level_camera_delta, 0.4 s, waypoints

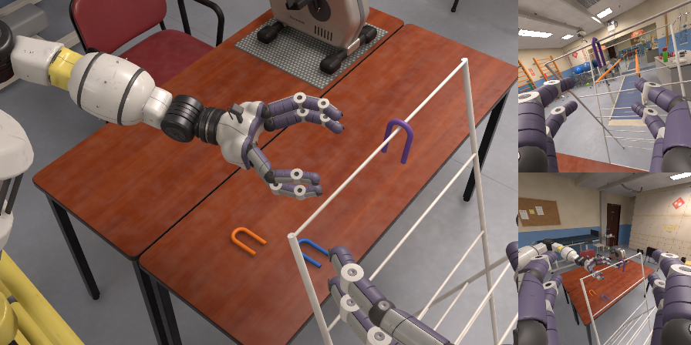R 197 636 427, -19 8 98, 98 -2 19, 202, tips 29 -117 235, 29 116 235, -29 116 235, -29 -116 235. L 111 970 933, 93 -4 -37, -34 32 -88, 130, tips 29 78 235, 29 -78 235, -29 -77 235, -29 78 235. Camera 2126, -2 74 67, 100 3 0

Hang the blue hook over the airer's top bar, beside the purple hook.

R500500500 L479654527461471509501t500500500i500500500m500500500r500501500
